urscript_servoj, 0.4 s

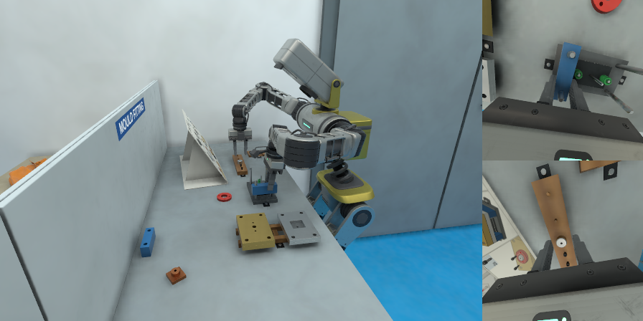R joints 120 62 -121 125 -81 79 -30, 355 -243 73, 0 0 -100, -100 1 0, 39. L joints 103 41 -99 140 -93 83 -82, 295 118 66, 15 0 -99, -1 -100 0, 26. Torso joints 358. Base. Camera 524 1054 568, -12 -92 -38, -99 14 -3
servoj([2.0999, 1.0737, -2.1052, 2.1837, -1.4091, 1.3836, -0.5291]) # right
rq_move(165) # right
servoj([1.7921, 0.7212, -1.7351, 2.4467, -1.6311, 1.4523, -1.4263]) # left
rq_move(196) # left
set_torso([0.358])
set_base([0.000, 0.000, 0.0000])

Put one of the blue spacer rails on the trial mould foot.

servoj([2.1007, 1.0739, -2.1048, 2.1833, -1.4080, 1.3845, -0.5297]) # right
servoj([1.7593, 0.7119, -1.7995, 2.4467, -1.7149, 1.4158, -1.4082]) # left
rq_move(255) # left
set_base([0.000, 0.000, 0.0001])
